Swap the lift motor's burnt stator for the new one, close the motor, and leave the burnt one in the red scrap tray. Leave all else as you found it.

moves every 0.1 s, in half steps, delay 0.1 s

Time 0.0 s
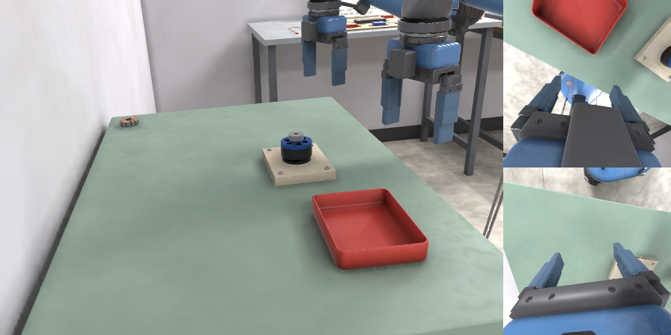C524 R535567502500600500547500412094e609533516 L558567416500600500453500588094e636524422

hold
B502497503
B506489510
B513479520
B519469530
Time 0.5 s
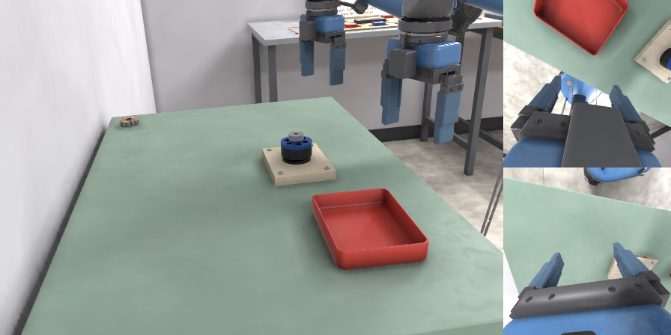C524 R531566500500600500550500413094e604533517 L557566415499600500450500587094e634524423

B525460539
B530454546
L494502502 B533450550
B534447553
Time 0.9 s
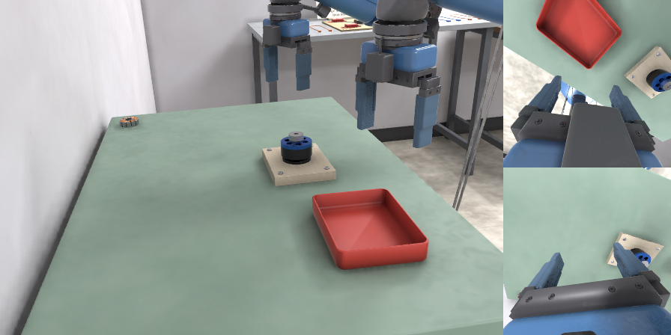C524 R508567492500600500561500421094e579533517 L545567411500600500439500579094e622524429

B535446554
B534448553
B532452549
B528457543
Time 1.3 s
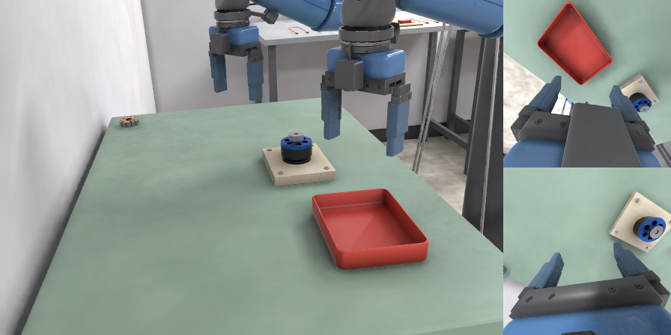C524 R484567478500600500573500432094e550533514 L534567404500600500427500568094e606524434

B523464536
B517472528
B511482519
B505492509
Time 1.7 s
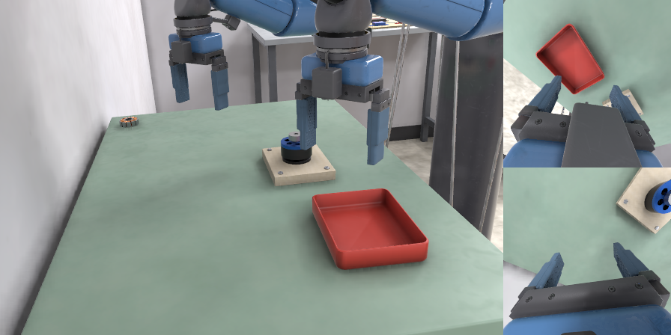C524 R471568468501600500579500439094e534533510 L527567398500600500421500561094e597524435

R508494501
hold
hold
hold
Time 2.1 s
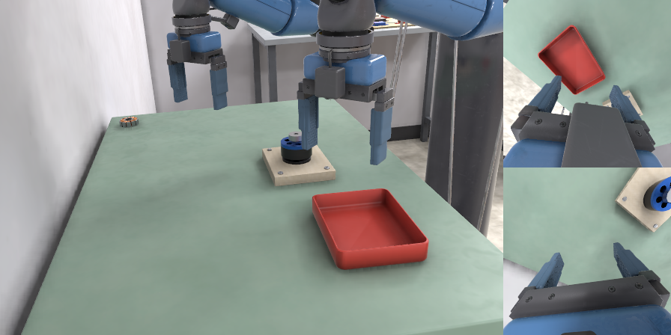C524 R472567467500600500579500439094e534533510 L529567398500600500421500561094e598524435

hold
hold
hold
hold
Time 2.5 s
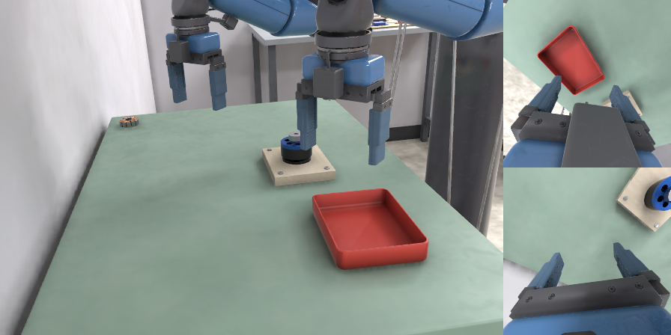C524 R471567467500600500579500439094e534533510 L528567398500600500421500561094e597524435

hold
R510500499500506500466
R516502495500512500500
R527506492500520500500
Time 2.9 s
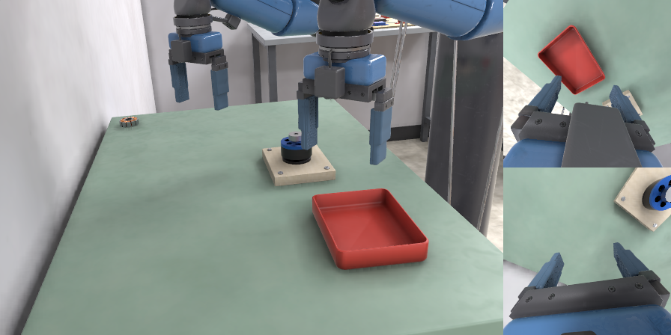C524 R473567467500600500577500436094e535533510 L528567398500600500421500561094e597524435

R539508489500528500500
R547508486500532500500
R547506486500534500500
R549506488498536500500
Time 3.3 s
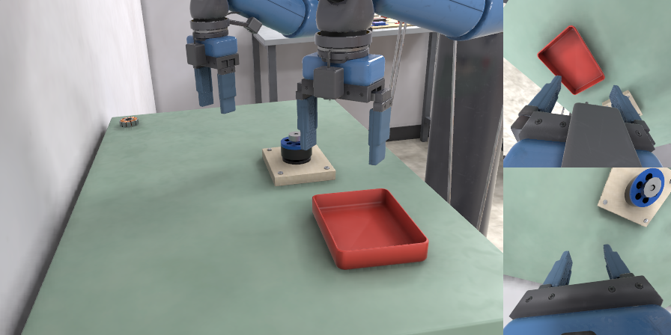C524 R483569464500600500559500419060e541535513 L528567398500600500421500561094e597524435

R549508486498536500500
R547508486500534500500
R547506486500534500500
R547504486500536500500
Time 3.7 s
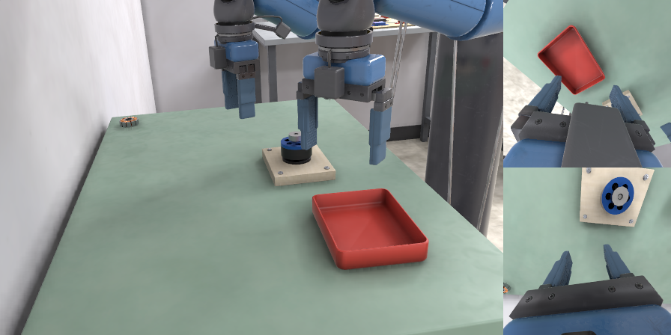C524 R493571461499600500536500407060e546536516 L528567398500600500421500561094e597524435

R547504488500536498500
R547504486500534498500
R549502486498534500500
R549502486498534500500
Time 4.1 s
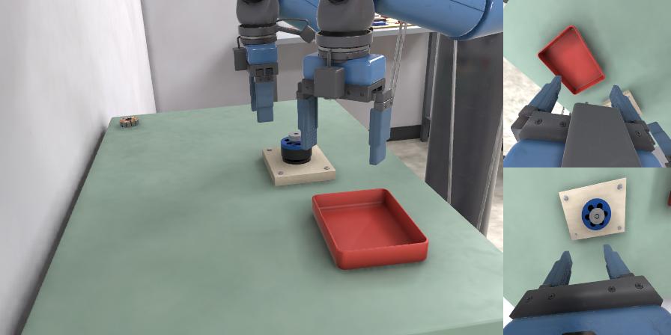C524 R504571458500600500510500400060e550536519 L528567398500600500421500561094e597524435

R547502488500534500500
R543502487500532500500
R539504489500528500500
R531512490500524498500
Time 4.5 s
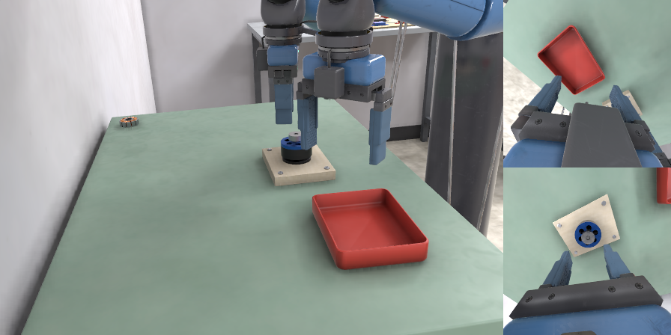C524 R514572455499600500486500401060e552536522 L528567398500600500421500561094e597524435

R523518492500518498500
R514522497498510500500
R506520500498504500500
R502512500
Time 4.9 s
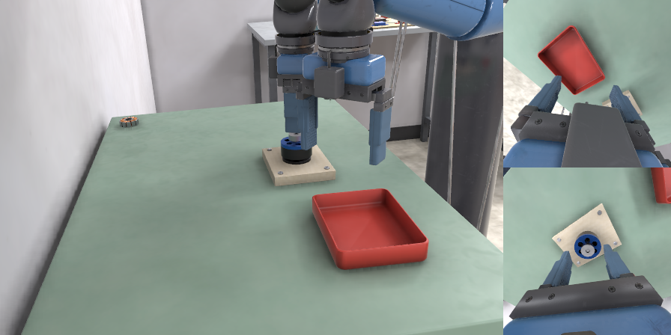C524 R517576454500600500477500403060e553536523 L528567398500600500421500561094e597524435

hold
hold
hold
R498510500500500500482
R498520500
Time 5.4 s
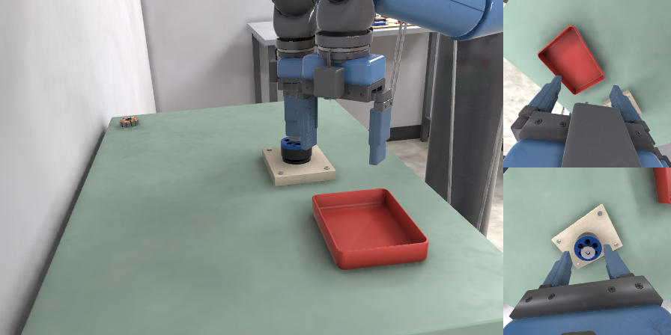C524 R517577454500600500477500403060e553536523 L528567398500600500421500561094e597524435

R498522500
R500518500
R500510500
hold
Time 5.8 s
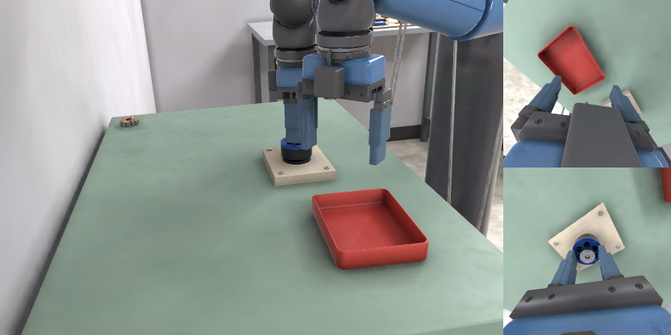C524 R517582454500600500477500403042e553536524 L528567398500600500421500561094e597524435

R500500500
R500500500500500500460
R500500500500500500460
R500500500500500500472
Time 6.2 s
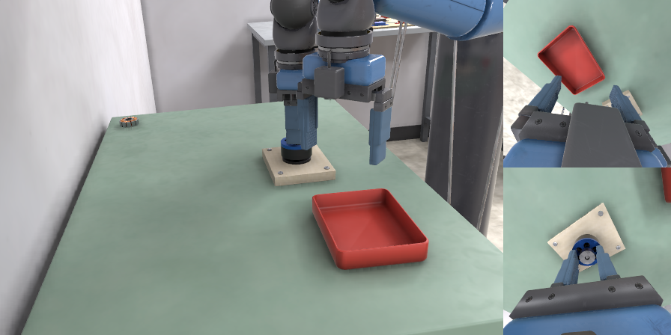C524 R517582454500600500477500403025e553536524 L528567398500600500421500561094e597524435

hold
R500500500500494500500
R500500500500458500500
R500500500500420500500
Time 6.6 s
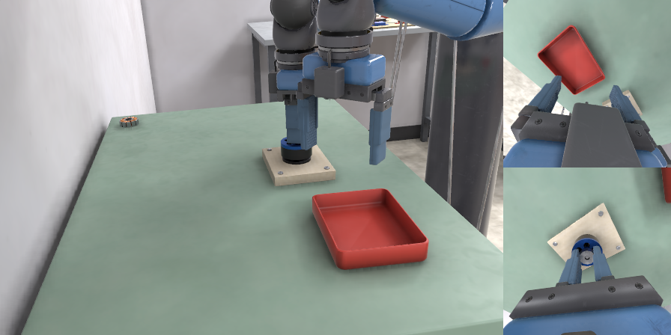C524 R517582454500600500483500402025e553536524 L528567398500600500421500561094e597524435

R500500500500404500500
R500500500500400500500
R500500500500400500500
R500500500500398500500
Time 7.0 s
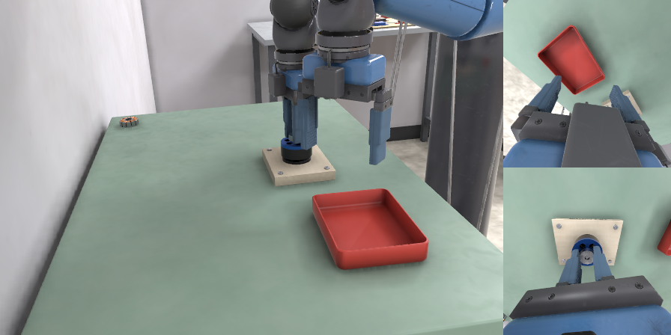C524 R517582454500600500544500410025e553536524 L528567398500600500421500561094e597524435

R500500500500398500500
R500500498500400500500
R500500498500400500500
R502500498500400500500
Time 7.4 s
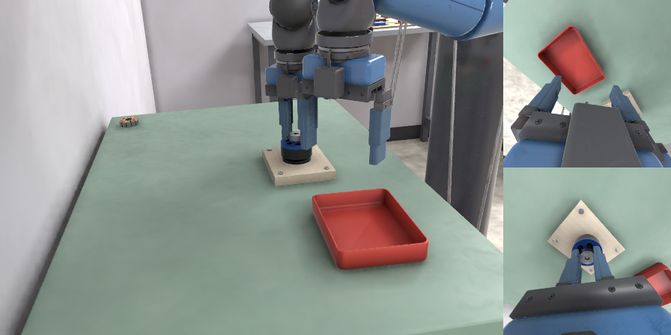C524 R516582454500600500597500474025e553536524 L528567398500600500421500561094e597524435

R502500498500400500500
R502500498500398500500
R502500498500398500500
R502500498500400500500
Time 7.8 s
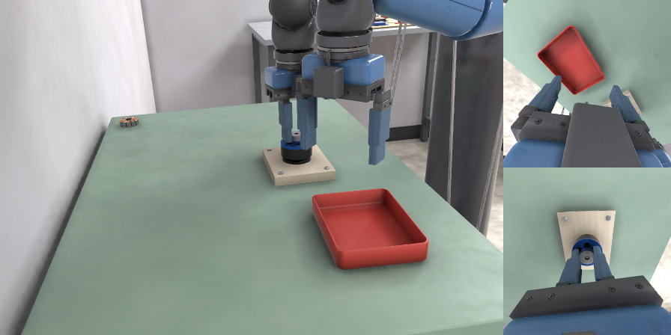C524 R516582454500600500588500548025e553536524 L528567398500600500421500561094e597524435

R502500498500400500500
R502500498500400500500
R504500498500400500500
R504500500500398500500
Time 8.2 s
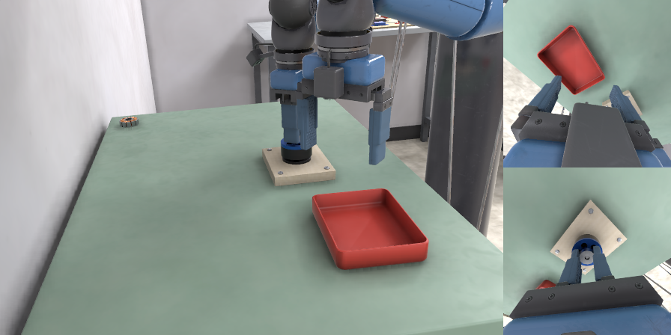C524 R516582454500600500540500592025e553536523 L528567398500600500421500561094e597524435

R504500500500398500500
R504500500500400500500
R504500500500400500500
R504500500500406500512
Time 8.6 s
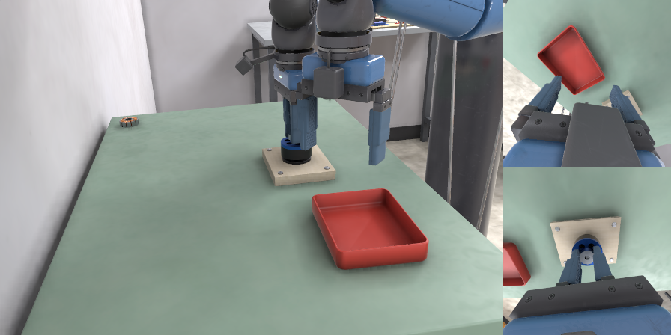C524 R516582454500600500456500590025e553536523 L528567398500600500421500561094e597524435

R504500500500440500500
hold
hold
hold
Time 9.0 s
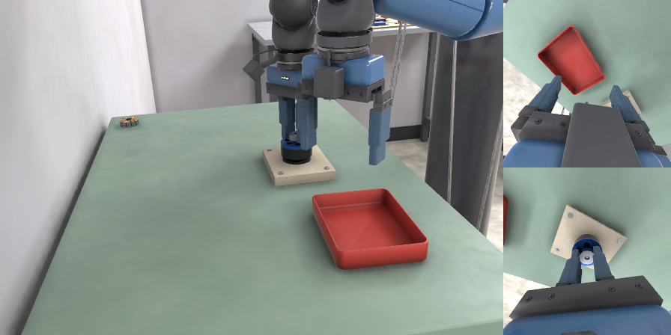C524 R516582454500600500427500569030e553536523 L528567398500600500421500561094e597524435

hold
hold
hold
hold
